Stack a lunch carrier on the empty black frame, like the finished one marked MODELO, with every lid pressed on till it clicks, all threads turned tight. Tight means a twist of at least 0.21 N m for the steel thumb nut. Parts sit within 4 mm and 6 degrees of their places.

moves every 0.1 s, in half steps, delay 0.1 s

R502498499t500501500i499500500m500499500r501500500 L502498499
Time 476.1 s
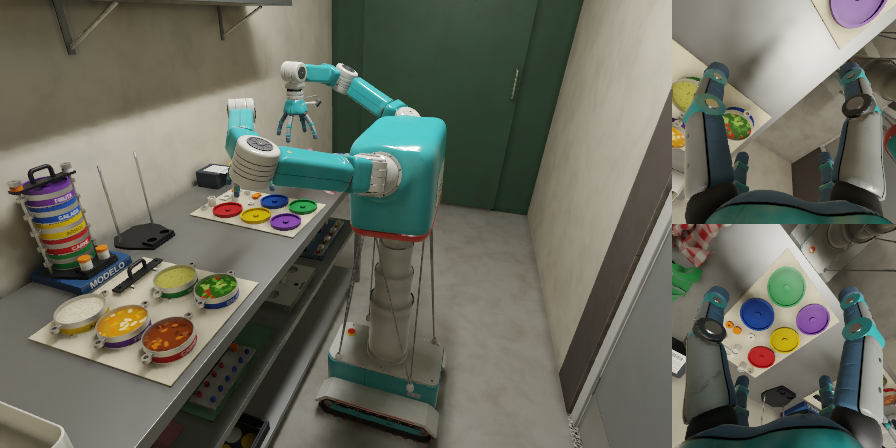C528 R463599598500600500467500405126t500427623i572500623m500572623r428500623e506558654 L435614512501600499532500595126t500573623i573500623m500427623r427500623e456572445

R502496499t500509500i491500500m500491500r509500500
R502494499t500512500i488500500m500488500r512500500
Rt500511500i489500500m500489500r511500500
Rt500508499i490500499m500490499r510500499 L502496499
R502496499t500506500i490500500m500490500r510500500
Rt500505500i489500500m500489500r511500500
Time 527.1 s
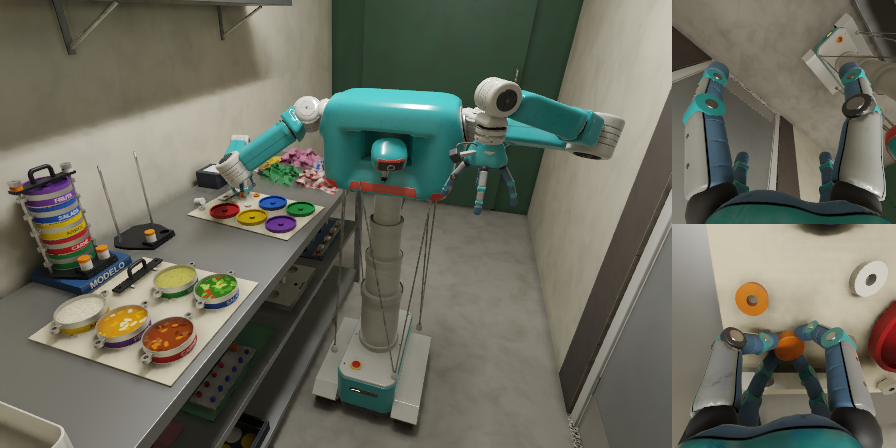C528 R400669626496600493410493457023t500484619i524500624m500521622r486500621e412617558 L579591443501600501405500532126t500573623i573500623m500427623r427500623e645562461

Rt500497500i503500499m500502499r497500499
Rt500497500i503500499m500503499r497500499
Rt500491502i505500499m500506500r489500501
Rt500490503i503500500m500506501r489500502
Rt500493503r490500502
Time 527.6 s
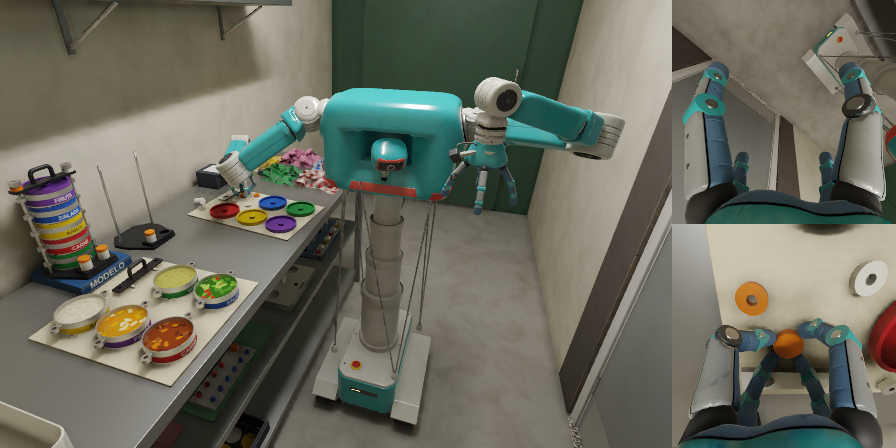C528 R400669626496600493410493457038t500475621i530500623m500527622r477500622e412617557 L579591443501600501405500532126t500573623i573500623m500427623r427500623e645562461

Rt500496502
Rr496500501
Ri499500500
hold
R501496502
R501494502
R501480502
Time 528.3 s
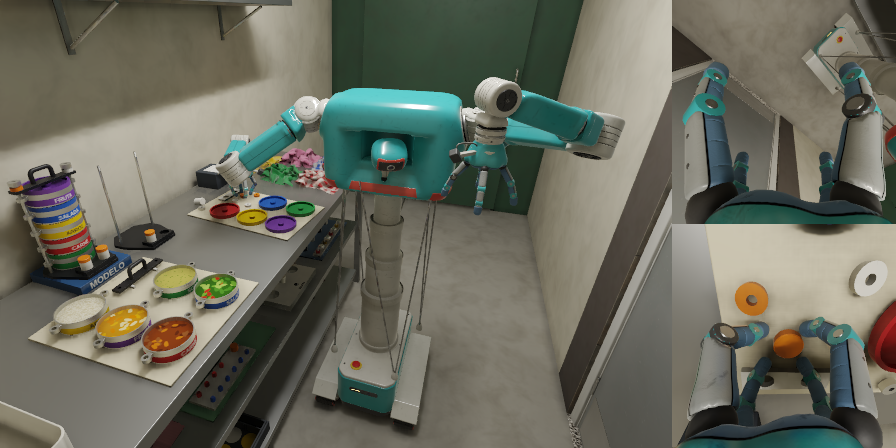C528 R400669626496600493410493457044t500471623i530500623m500529623r470500623e412617558 L579591443501600501405500532126t500573623i573500623m500427623r427500623e645562461

R500464500
R498450499
R493446498t500496500i504500500m500505500r496500500
R486458496499496498500t500491500i508500500m500509500r492500500
R479474493499490496500t500492500
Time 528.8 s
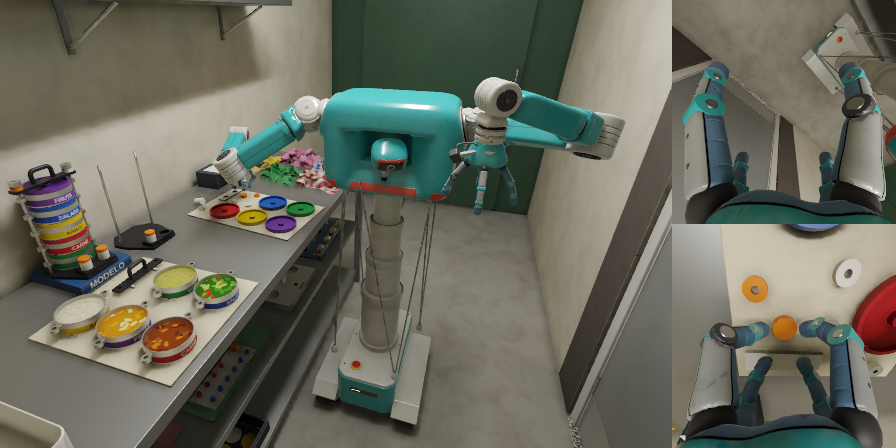C528 R399657625497600493410494456051t500468623i532500624m500532623r468500623e410613557 L579591443501600501405500532126t500573623i573500623m500427623r427500623e645562461

R468486488496484495500
R456492484496478493500
R441498477496472493500
R430500472495468491500e492486502
R425500470495466491500
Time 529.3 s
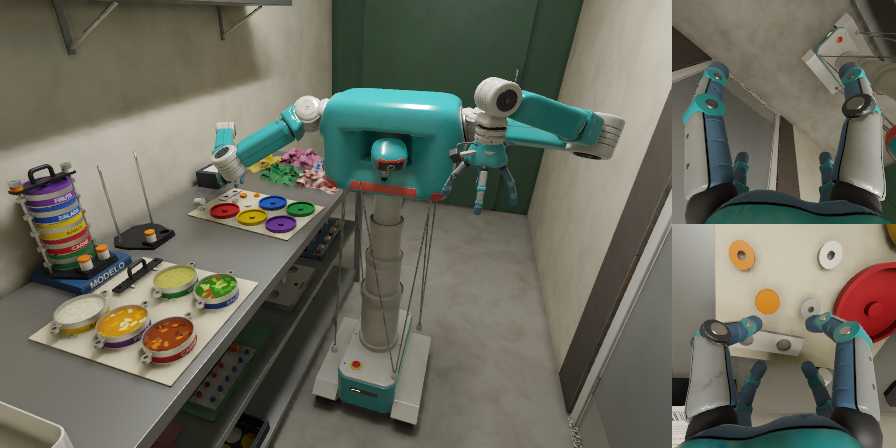C528 R385656620506599490422498437062t500462623i537500624m500538623r463500623e409611558 L579591443501600501405500532126t500573623i573500623m500427623r427500623e645562461

R425500470495466491500
R425500470495466491500
R425500471495466491500
R430500474495468491500
R439500476496474493500
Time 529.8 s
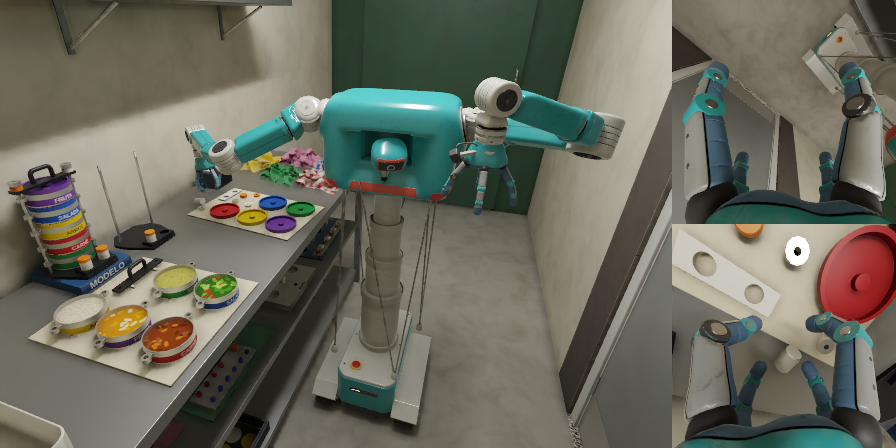C528 R367656612518598490444501417062t500462623i537500624m500538623r463500623e405606565 L579591443501600501405500532126t500573623i573500623m500427623r427500623e645562461

R455500482496480495500
R472500489497488497500
R486498496498494501500
hold
R500498500
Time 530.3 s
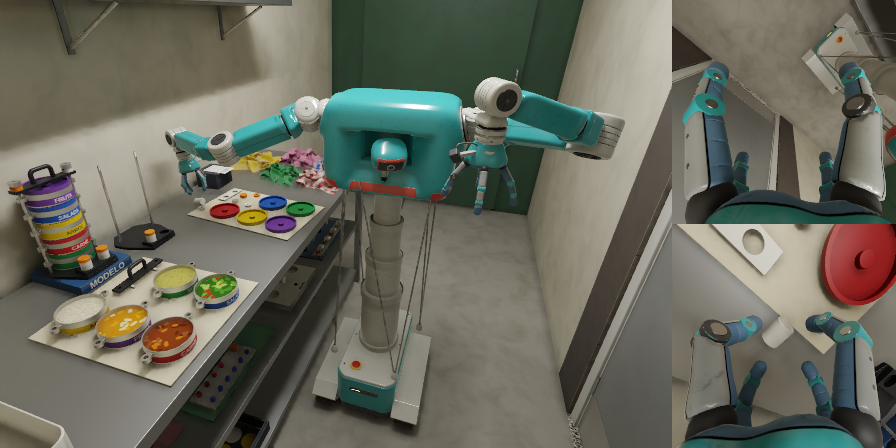C528 R358656609523597490455501411062t500462623i537500624m500538623r463500623e403604570 L579591443501600501405500532126t500573623i573500623m500427623r427500623e645562461

hold
hold
hold
R504512499
R506526498
R504532501
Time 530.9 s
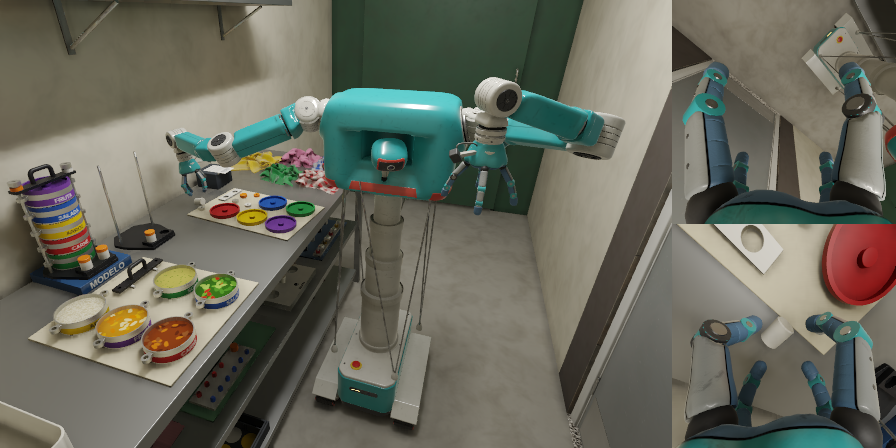C528 R359660609522597490455501411062t500462623i537500624m500538623r463500623e404605569 L579591443501600501405500532126t500573623i573500623m500427623r427500623e645562461

R502532501500498500500
R501532502
R500530500
R506520498
R510508497
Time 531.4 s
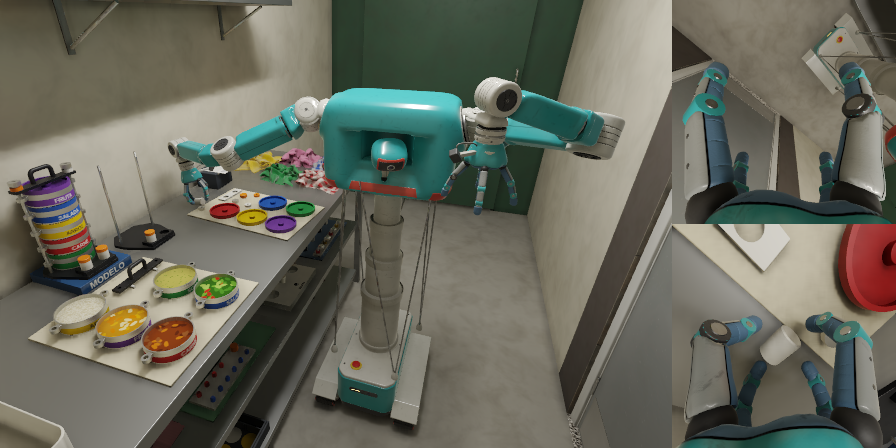C528 R359668608523597490456501410062t500462623i537500624m500538623r463500623e405609571 L579591443501600501405500532126t500573623i573500623m500427623r427500623e645562461

R511502495
R511498495e499498484
R511498495
R511498495
hold
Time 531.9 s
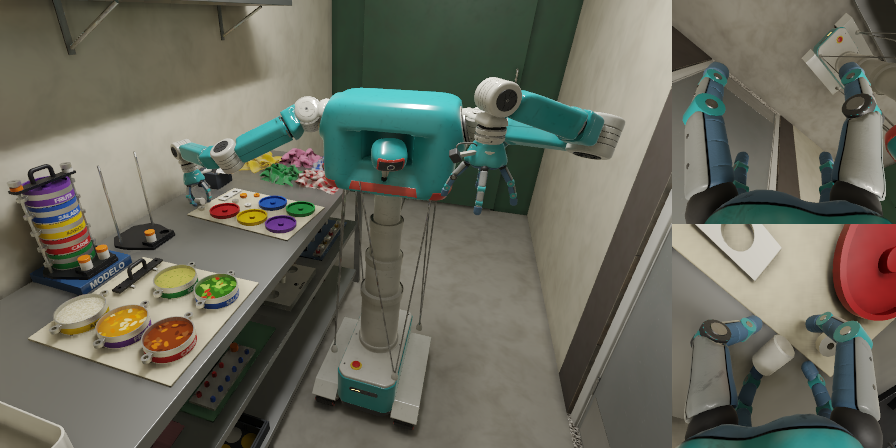C528 R362669607522597490456501410062t500462623i537500624m500538623r463500623e406610566 L579591443501600501405500532126t500573623i573500623m500427623r427500623e645562461

hold
R501498502
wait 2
R502494499
R502488499
R504486499
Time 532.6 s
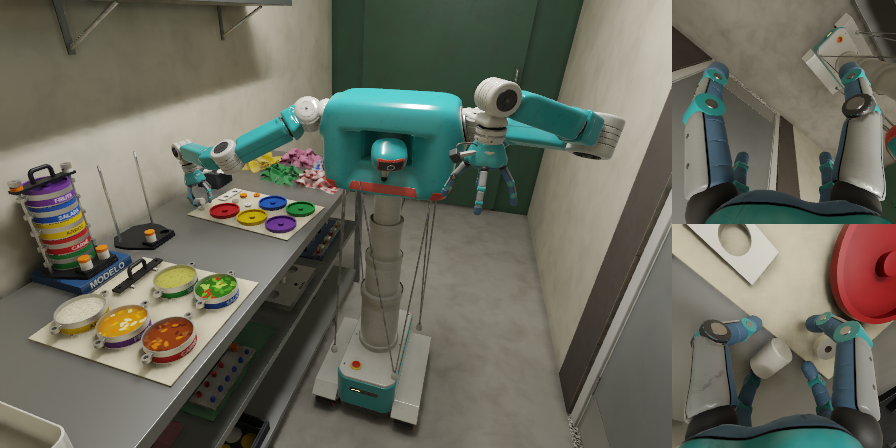C528 R362668607522597490456501410062t500462623i537500624m500538623r463500623e406609566 L579591443501600501405500532126t500573623i573500623m500427623r427500623e645562461

R504486501
R504486501
R504486499
R506488498
R506488498
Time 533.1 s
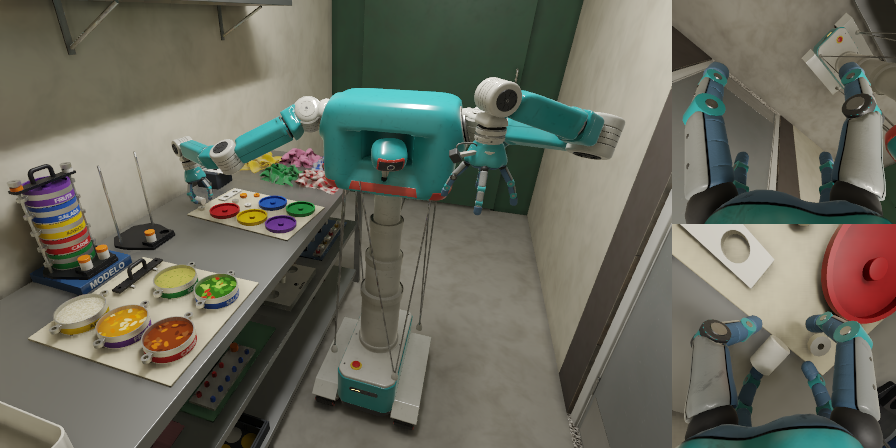C528 R363665606522597490456501410062t500462623i537500624m500538623r463500623e406609564 L579591443501600501405500532126t500573623i573500623m500427623r427500623e645562461

R506488498
R508488498
R508490498
R508490498
R509490495
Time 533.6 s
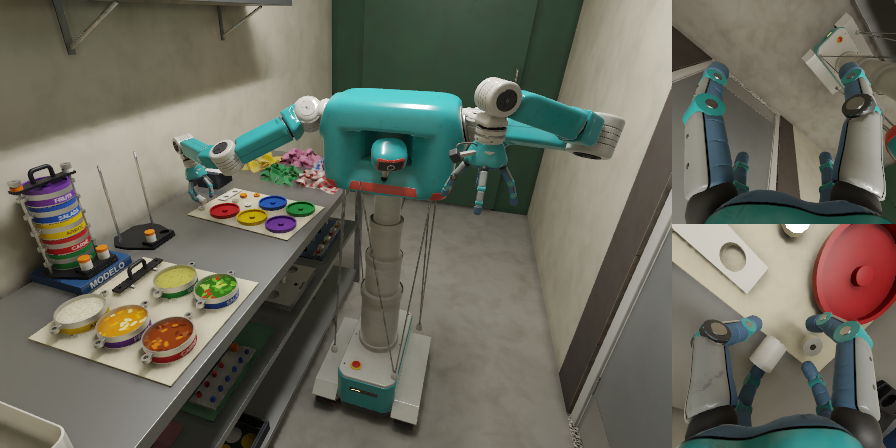C528 R366662605523597490456501410062t500462623i537500624m500538623r463500623e407609561 L579591443501600501405500532126t500573623i573500623m500427623r427500623e645562461

R509490495
hold
hold
R501498502
hold
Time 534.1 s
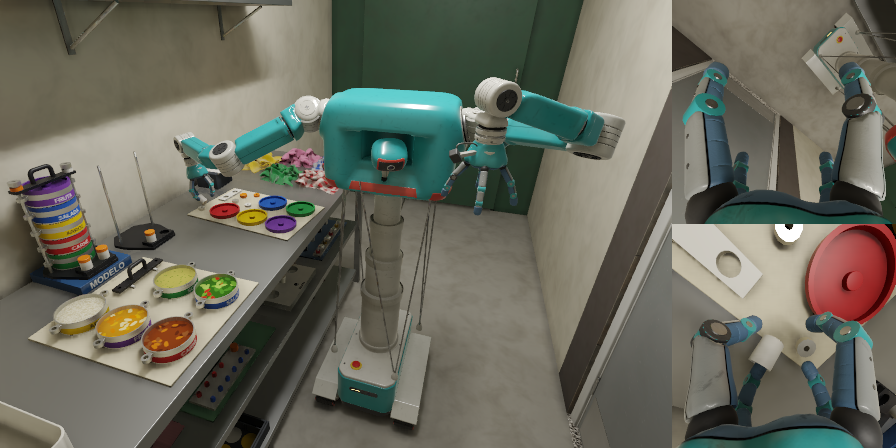C528 R367661605522597490456501410062t500462623i537500624m500538623r463500623e407609560 L579591443501600501405500532126t500573623i573500623m500427623r427500623e645562461

hold
hold
hold
hold
R506496500500498500500
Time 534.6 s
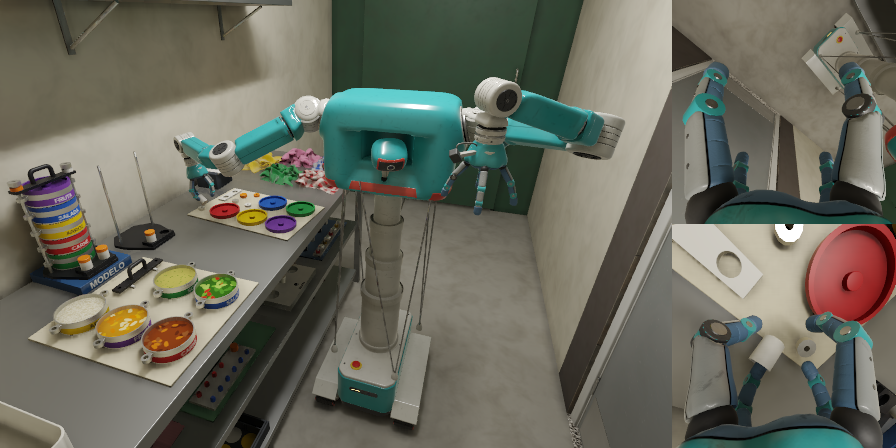C528 R367661605523597490456501410062t500462623i537500624m500538623r463500623e407609560 L579591443501600501405500532126t500573623i573500623m500427623r427500623e645562461

R510494499501496502500
R512494497501496504500
R512494497502498506500
R511496495502500506500
R511498495504500505500
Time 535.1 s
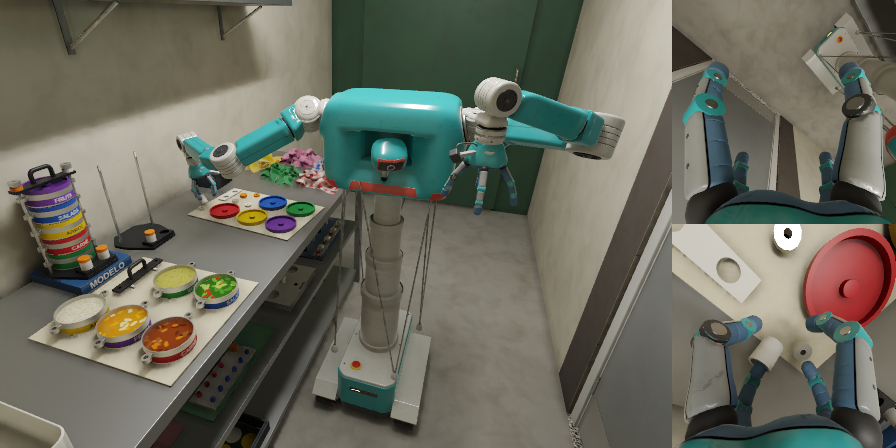C528 R369660604520598492458501409062t500462623i537500624m500538623r463500623e409610555 L579591443501600501405500532126t500573623i573500623m500427623r427500623e645562461

R512498497504500505500
R512500497502500508500
R512500497502500508500
R512500497504500505500
R510502497504500505500
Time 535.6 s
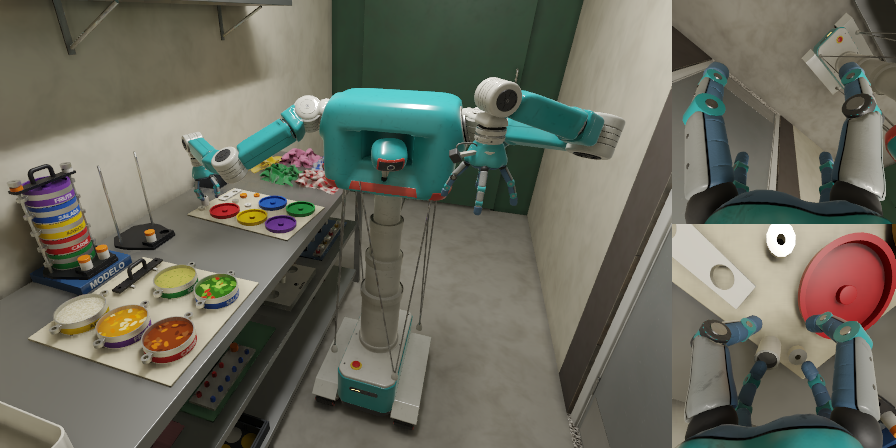C528 R372660603514599495458501409062t500462623i537500624m500538623r463500623e412612550 L579591443501600501405500532126t500573623i573500623m500427623r427500623e645562461

R510502497502500508500
R510500497502500506500
R512502497501500504500
R510500497501500504500
R508498498
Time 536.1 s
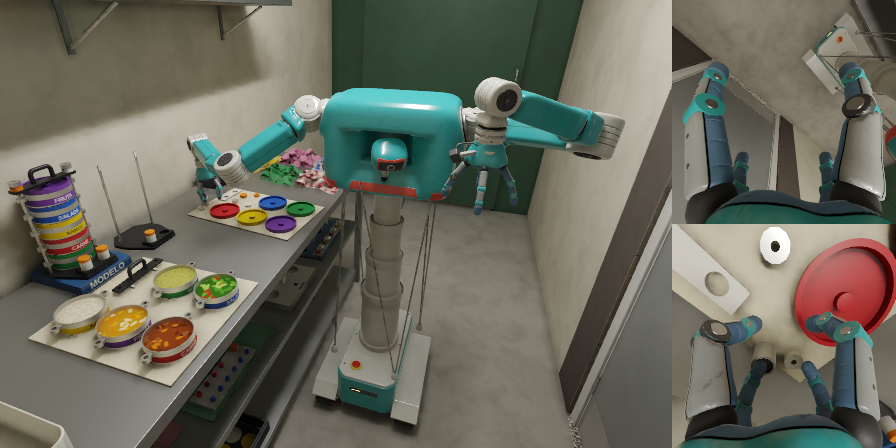C528 R375662601509600497458501409062t500462623i537500624m500538623r463500623e415614546 L579591443501600501405500532126t500573623i573500623m500427623r427500623e645562461

R506494498501500502500
R502488499
R500482500
R501476502e494484493
R501470502e488470489
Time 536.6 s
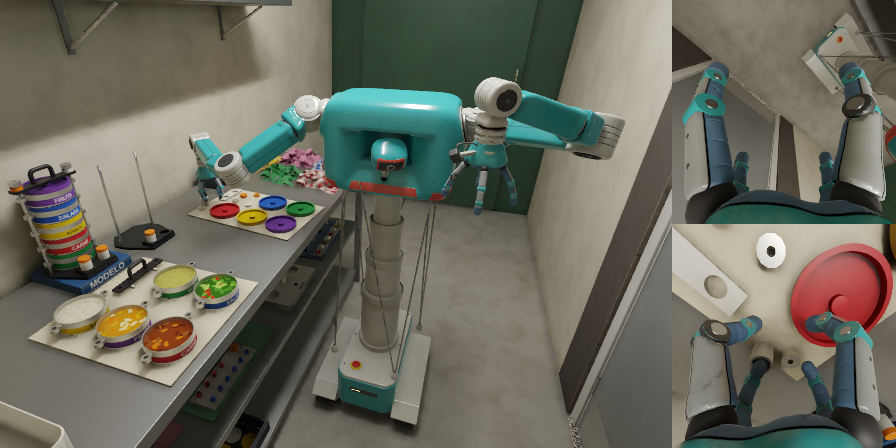C528 R376659601507600497458501409062t500462623i537500624m500538623r463500623e415612544 L579591443501600501405500532126t500573623i573500623m500427623r427500623e645562461

R500468500e486464487
R500478500e491476492
R501492502e497490497
hold
hold
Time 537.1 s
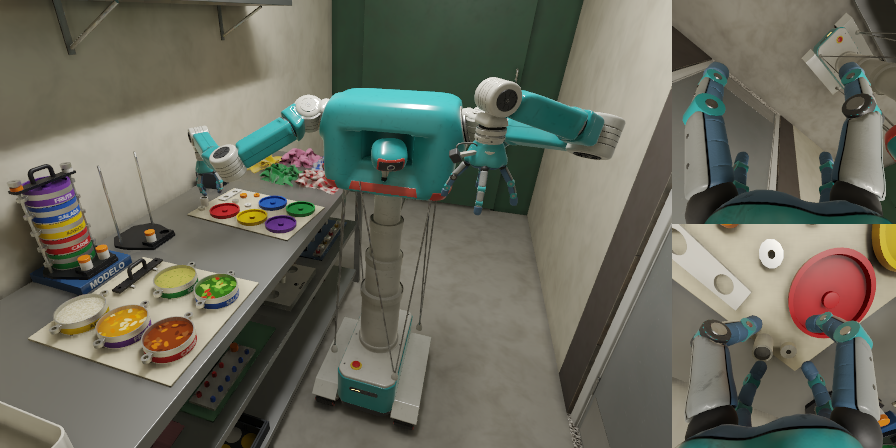C528 R376654601507600497458500409062t500462623i537500624m500538623r463500623e413607543 L579591443501600501405500532126t500573623i573500623m500427623r427500623e645562461

R501480502t500504500i495500499m500496500r504500500
R503464503t500505500r505500500e490474495
R509452508t500505500i495500500m500495500r505500500e484448488
R514450513500502500500t500505500i495500500m500496500r505500500e482438488
R518460518502508501500m500496500r504500500e487458498
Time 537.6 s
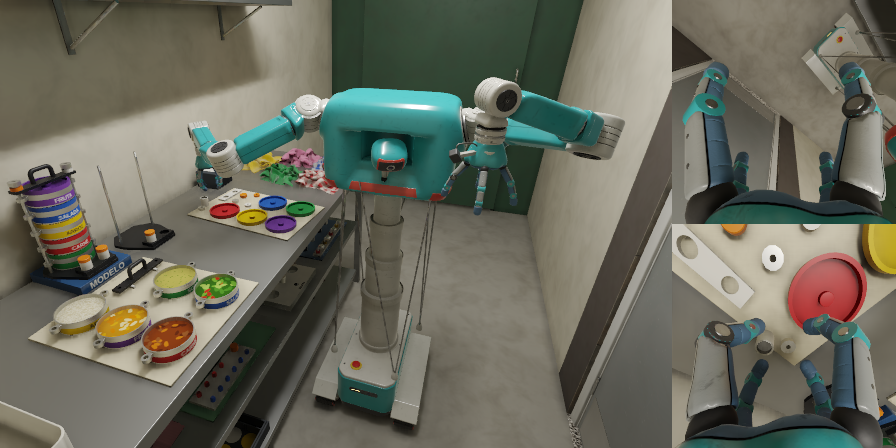C528 R377647602507600497458500409053t500467623i533500623m500534623r467500623e409597541 L579591443501600501405500532126t500573623i573500623m500427623r427500623e645562461

R521476521502516501500t500505499i494500499m500494499r507500499e494484502
R527486528502522501500t500514495i480500493m500480493r520500493e495494505
R537490535503526503500t500503499i495500499m500496499r505500499
R546494545504530505500t500497501i504500501m500503501r496500501
R552496552503532503500m500509504
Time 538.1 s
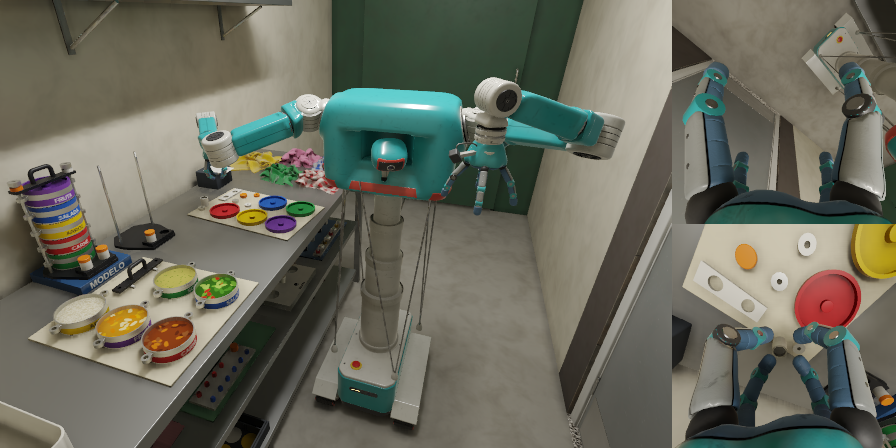C528 R385642609504600498441501419031t500477621i520500620m500522620r480500620e408595543 L579591443501600501405500532126t500573623i573500623m500427623r427500623e645562461

R552498552503532503500
R549500548503532503500
R540504538503526503500m500501500
R529508529503520503500
R521518521501514502500
